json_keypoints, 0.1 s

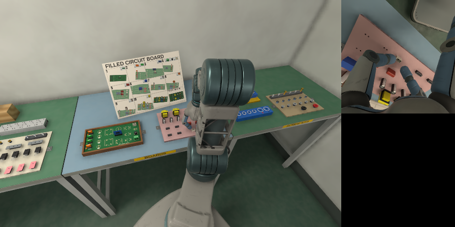R 358 -297 808, 3 -1 -100, 47 88 1, 21, tips 0 -20 157, 124 0 139, 0 20 158, -124 0 138. Base. Head -37 45. Camera 5 114 1436, 56 -42 -71, -60 -80 0
{"arm": {"points": [354.2, -296.0, 928.2, 348.2, -315.0, 808.1, 367.5, -279.2, 808.4], "thumb": [0.0, -20.0, 157.3], "index": [123.6, 0.0, 138.6], "middle": [0.0, 19.7, 157.7], "ring": [-123.9, 0.0, 138.3]}, "base": [0.0, 0.0, 0.000], "head": [-0.644, 0.793]}

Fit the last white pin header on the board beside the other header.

{"arm": {"points": [354.7, -295.2, 925.5, 348.6, -314.6, 805.5, 368.2, -278.6, 805.7], "index": [123.0, 0.0, 138.7], "middle": [0.0, 20.5, 157.4], "ring": [-123.2, 0.0, 139.0]}, "head": [-0.642, 0.793]}
